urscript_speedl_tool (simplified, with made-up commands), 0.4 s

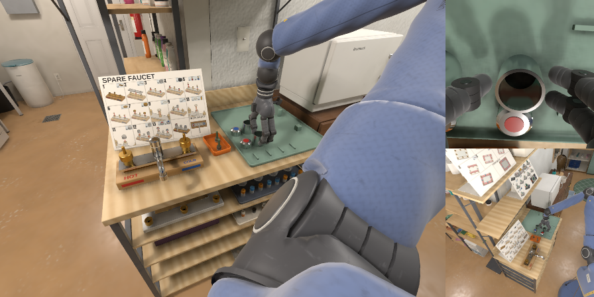R 155 473 707, -1 100 0, 37 0 -93, 61, tips 0 -42 177, 15 41 178, -15 41 178. Base. Head -56 37. Camera 520, 0 61 79, 100 0 0

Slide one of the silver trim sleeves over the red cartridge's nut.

speedl(in_tool([0.001, -0.001, 0.002, 0.00, 0.00, 0.00]), a=5)
rq_move(169)
set_thumb([0.000, 0.013, 0.000])
set_index([0.000, -0.013, 0.000])
set_middle([0.000, -0.014, 0.000])
set_base([0.000, 0.000, 0.000])
set_head([0.00, 0.00])
